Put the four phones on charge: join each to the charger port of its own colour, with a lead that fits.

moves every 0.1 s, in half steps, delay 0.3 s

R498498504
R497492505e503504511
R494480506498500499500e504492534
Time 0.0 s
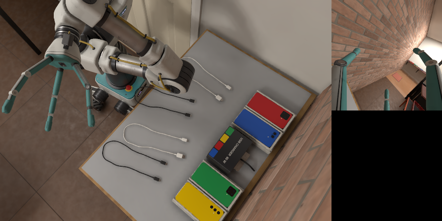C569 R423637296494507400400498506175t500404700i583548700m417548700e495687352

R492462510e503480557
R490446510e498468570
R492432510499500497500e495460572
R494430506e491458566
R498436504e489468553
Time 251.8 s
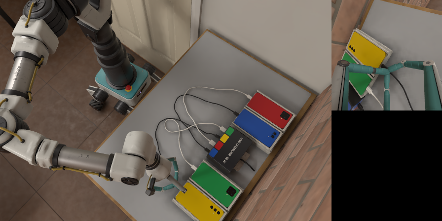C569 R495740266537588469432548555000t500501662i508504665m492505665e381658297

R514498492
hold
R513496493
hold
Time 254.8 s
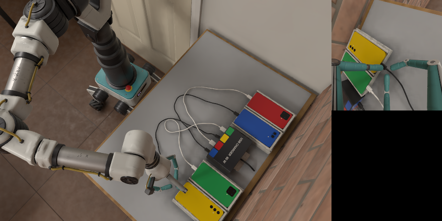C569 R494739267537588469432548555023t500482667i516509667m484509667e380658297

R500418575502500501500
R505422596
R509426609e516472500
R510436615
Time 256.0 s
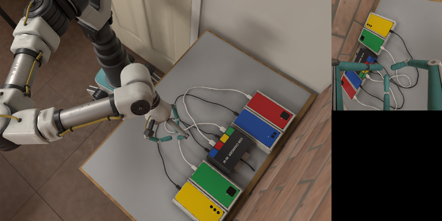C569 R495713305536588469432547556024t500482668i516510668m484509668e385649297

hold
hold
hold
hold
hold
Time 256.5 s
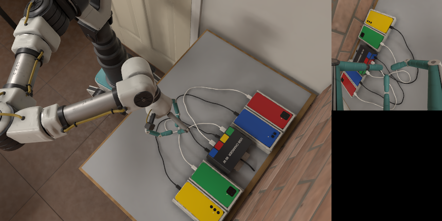C569 R496713308536588470432547556024t500482668i516510668m484509668e388648297

R512506500498500499500t500503500i498498500m503499500
R528516495497500496500t500503499i497498499m503499499
R549530490496498495500t500508496i491494495m509495495
R566542488495498493500t500500501i499500500m501500500e546508500
R579554484493498492500t500498502
R587562482491500488500
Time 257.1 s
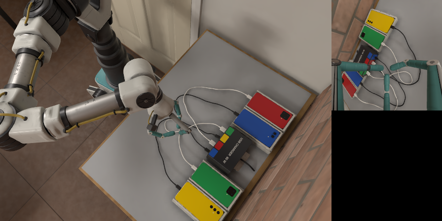C569 R498715307536588469432548556018t500485667i513508667m486508667e389649297

R580568482491500488500t500499500
R567566482492500489500
R544556485
R526544489496500495500
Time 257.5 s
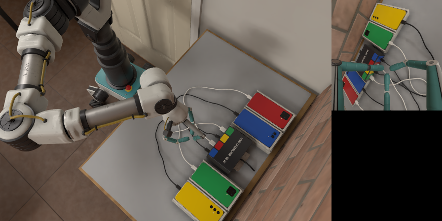C569 R511724304540585466434553554017t500485668i513508667m487508667e398650297

R512526495497500496500
hold
hold
R499498502
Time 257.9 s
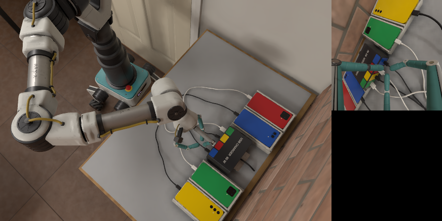C569 R519733301544582464436557552018t500485668i513508667m487508667e405654298

hold
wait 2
R502506501
R505514498
R509524496e511506501
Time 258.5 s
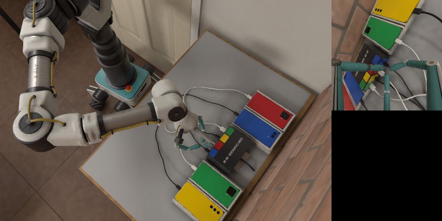C569 R520734301544582464437557552018t500485668i513508667m487508667e406655298

R510530494
R509528496
R506524497
R504514500
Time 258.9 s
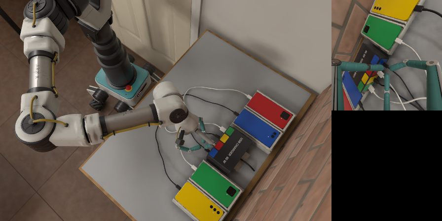C569 R521737300544582464437557552018t500485668i513508667m487508667e407656298

Rm500499500
hold
Rm499499500
hold
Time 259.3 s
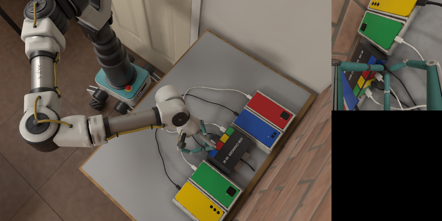C569 R522741299544582464437557552018t500485668i513508667m487508667e408657298

hold
Rt500505500i496497500m504497500
hold
Rt500505500i496497500
Rt500505500i496498500m504497500
Rt500505500i496498500
Rt500505500i499500500m504497500
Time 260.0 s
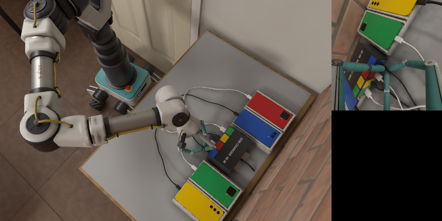C569 R522741299544582464437557552011t500489668i510506667m489507667e408657298

Rt500501500i501500500m504498500
Ri499499499m501500499
R499500502t500504498i494496497m505497497
Rt500507495i490494494m508495494
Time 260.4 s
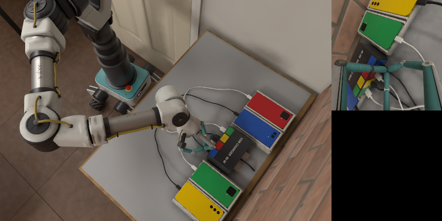C569 R522741299544582464437557552003t500493668i507504668m492505667e408657298

Rt500509494i487493492m511494493
hold
hold
hold
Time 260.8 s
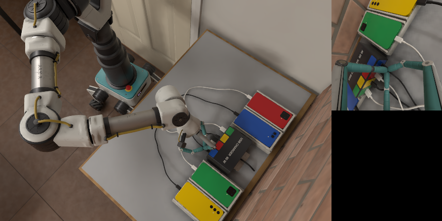C569 R522741299544582464437557552001t500496666i507504668m492504668e408657298

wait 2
R501498503501500503500
R501496503503500504500
R502496501505500507500
R502496501507500508500
R499496502505500507500t500504498i490495493m510495494
Rt500505498i489494493m511495494
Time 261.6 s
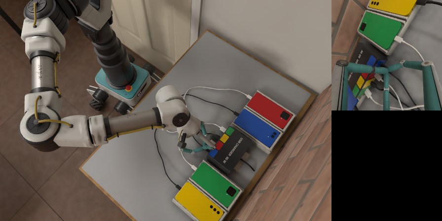C569 R522741299544583464436557552000t500498664i507504668m492503667e409657298

Rm511494493
R501498503t500504498i490494493m510495494
Rt500503499i491495495m508496496
hold
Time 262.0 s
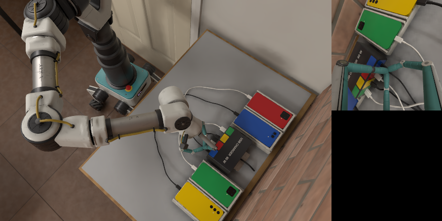C569 R522741299540585467434552554000t500498664i507504668m492504667e410657298

hold
R502498501501500503500t500507496i487493491m512494492
R503498499503500504500t500510494i484491488m516492489
R505498496t500510493i483490487m517491488
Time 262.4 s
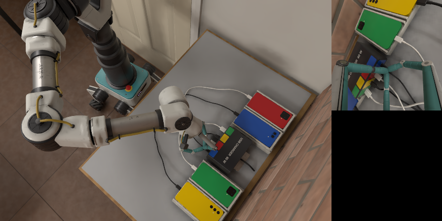C569 R522741300540585467434552554000t500498665i507504668m492504667e410657298

R507498495t500510494
R508500493
R511498492
hold
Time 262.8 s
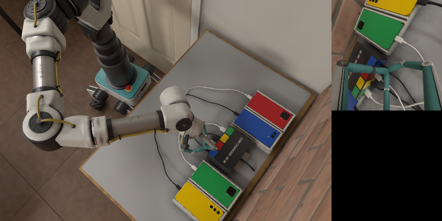C569 R522741299539586468433551555000t500499664i507504667m493504667e410657299

hold
R505498496500500500500
R501498498
R499498502
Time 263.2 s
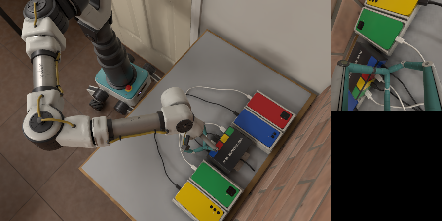C569 R522741299539586468433550555000t500500663i506506667m493506667e411657299

R496498503
hold
R498498504
hold
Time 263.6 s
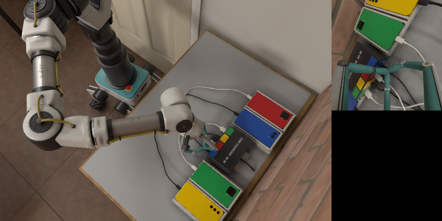C569 R522741299539586468433550555000t500500663i506505667m493505667e411657299

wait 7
R499500502
hold
hold
Rt500507496i485490490m515491490
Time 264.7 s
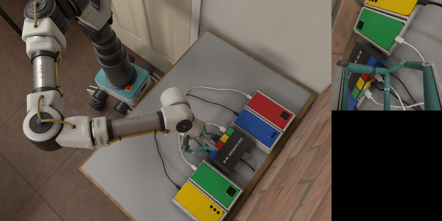C569 R522741299539587468433550555000t500499663i506505667m493504667e410657299

R496498503t500498500i493495495m507496495
Rt500488503i504501499m497502499
R499498502t500486504i507504500m493504500
Rt500488504i508506501m493506501
Rt500495502i505503501m493505502
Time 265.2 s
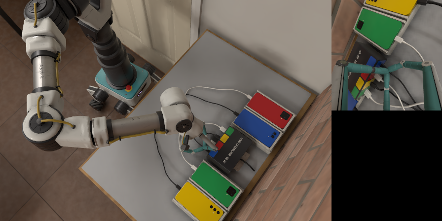C569 R522742299539587468433550555000t500497663i507503667m493503667e410657299

hold
Rm497503501
hold
R497496505m498502501
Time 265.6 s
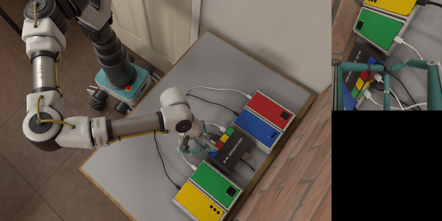C569 R521742299539587468433550555018t500485667i514508667m487507667e410657298

R493488508
R490476510m499501501
R495466522498500499500
R508460536497500496500m501499500
R525466555494500494500m502498500e530484507
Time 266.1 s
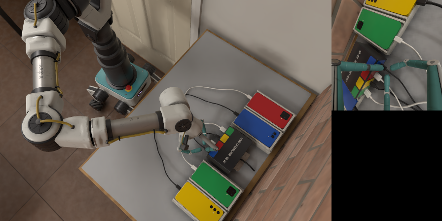C569 R521741300539586468433550555021t500484668i514508667m484510668e410657298

R540478565491500491500e546488511
R544490565491500491500e554492514
R541496554493500492500
R527498538
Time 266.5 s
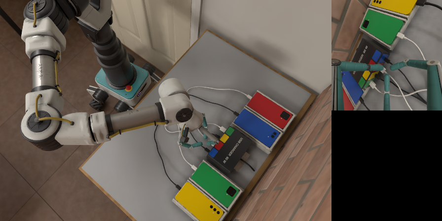C569 R522736304540585467434552554021t500484668i514508667m485509668e411655299

R515496522
hold
hold
hold
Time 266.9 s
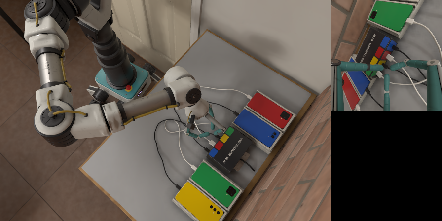C569 R529735313544582464436557552020t500484668i514508667m486508668e419654301

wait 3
R503504499498500499500
R505514496
R508524493
R509530491498500499500
R508528493
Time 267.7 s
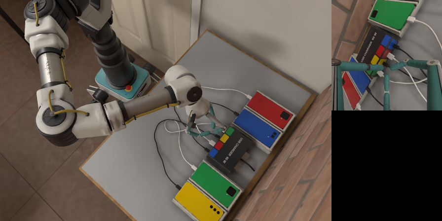C569 R530735313544582464437557552020t500484668i514508667m486508668e420654301

R506524497499502497500
R503514499
Ri499500500m500500499
R502502501498500499500
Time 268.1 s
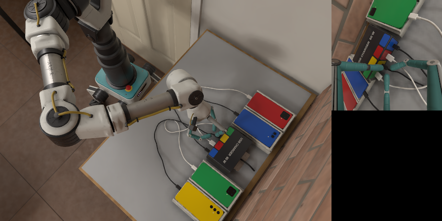C569 R531739312545581463437558551020t500484668i514508667m486508668e421656301

hold
R501500503
Ri500501501m501499501
Rt500505500i496498501m504498501
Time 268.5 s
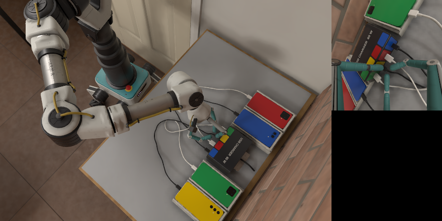C569 R532741311545581463438559552020t500484668i514507667m486508667e422658302

hold
Rt500505500m504497500
Rt500505500i495498500m505497500
Rt500505500i495498500
Rt500505500i495498500m505497500
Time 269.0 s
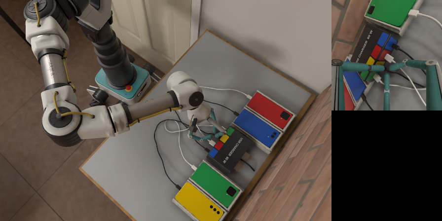C569 R532741312545581462438559551014t500488668i512506668m488507668e422658302

Rt500499500i495498500m505497500
Ri495497499m501499499
Rt500501499i499499499m502499498
Rt500506497i495498496m505497496
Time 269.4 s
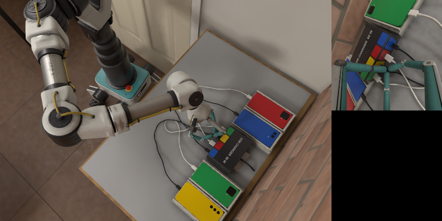C569 R532741312545581462438559551005t500493668i509505668m492505668e422658302

Rt500509495i491496494m510495494
Rt500510495i488494493m512493492
Rt500507496
Ri489494493
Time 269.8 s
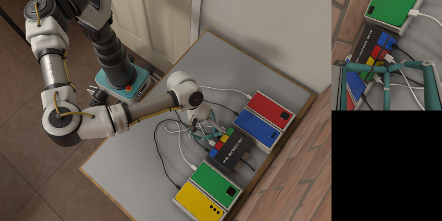C569 R532741312545581462438559551003t500493667i508504668m493504668e422658302

hold
R502496501501500503500
R504496502504500505500
R504494505505500507500
R506494506507500508500
R506494506507500508500
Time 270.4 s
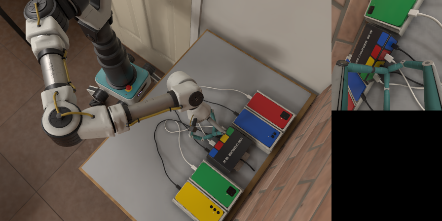C569 R532741312545581462438559551000t500498664i508504667m493504668e422658302

R506494506508500507500
R505494503504500505500
R504496502
hold
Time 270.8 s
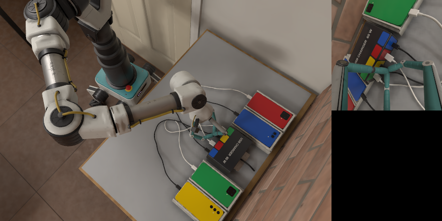C569 R532741312541584465435554554000t500498664i508504667m494504668e423657302

hold
hold
hold
hold
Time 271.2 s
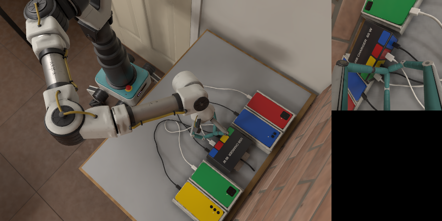C569 R532741313540586467434552555000t500498664i507504667m494504667e424657302

R503496499502500501500t500509495i484491489m516490489
R505498498t500511494i482490488m518489487
R508498498501500503500t500511493i482489487
R510498494501500503500m519488487
R513498493t500510494
R514496492
R514496492
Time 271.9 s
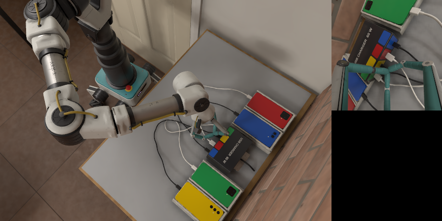C569 R532741312539586468434551555000t500500663i507505667m494505667e424657302

hold
hold
hold
R506496497
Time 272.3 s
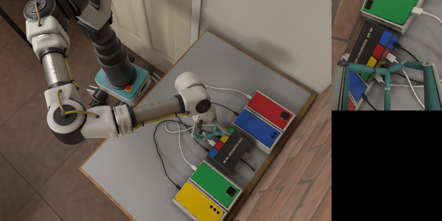C569 R533742312538587468433550555000t500501663i507506667m494506667e425657303

R503496499
R499496502
R496496503
Re498494499
R498496504
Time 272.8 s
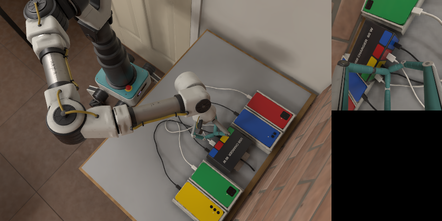C569 R533742312538587468433550555000t500501663i507506667m494506667e425657303

hold
hold
hold
hold
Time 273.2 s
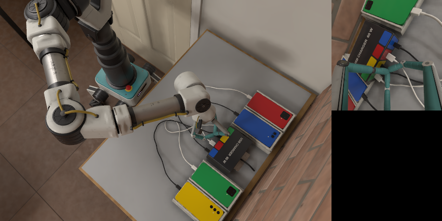C569 R533741312538587468433550555000t500500663i507505667m494505668e425657303

hold
Rt500508495i484490488m517489488
Rt500499500i493495494m507494494
Rt500489503i503501498m496501498
Rt500485504i507504500m492504500
Rt500487504i508505501m492505501
Rt500494502i505503502
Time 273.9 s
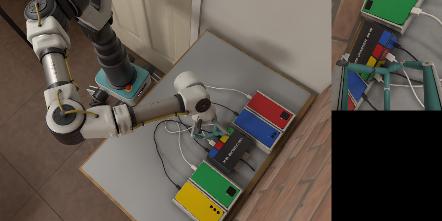C569 R532741312538587468433550555000t500498663i507504667m494504667e425656303

hold
hold
hold
R498498504
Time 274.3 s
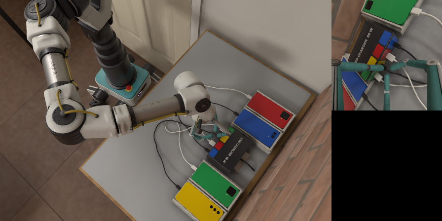C569 R532741312538587468433550555019t500484667i514508667m486508667e425656303

hold
R495496504i500501500
R493490508
R490480510
R487464516t500501500
R485446519m501500500
R482434533i500499500
R477426551502500501500
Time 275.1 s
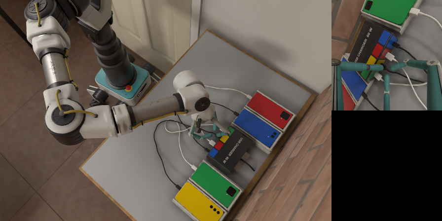C569 R532741313538587468433550555020t500483668i514508668m485508667e424656302

R472428572503500504500
R469432586
R469444590503500504500e515466510
R469454586503500504500
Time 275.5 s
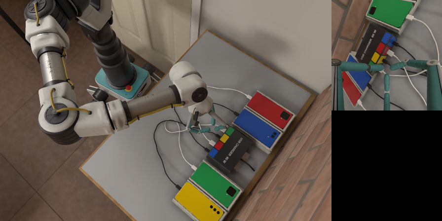C569 R529731317539587468433550555019t500484668i514508668m486508667e422652302

R474464572
R479474559
R487484541
R492490523
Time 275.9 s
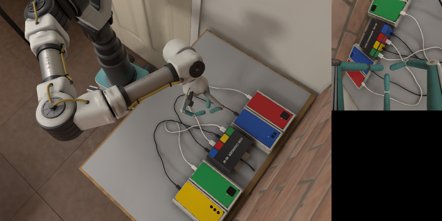C569 R524722331537588469433548556019t500484668i514508668m486508667e424646304

R496494511
hold
hold
hold
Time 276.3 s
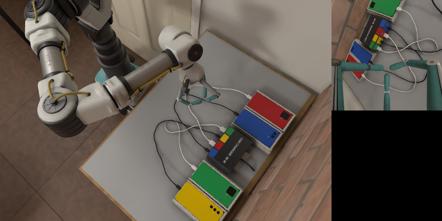C569 R521718339537588470432547556019t500484668i514508667m486508667e427644305

hold
hold
hold
hold
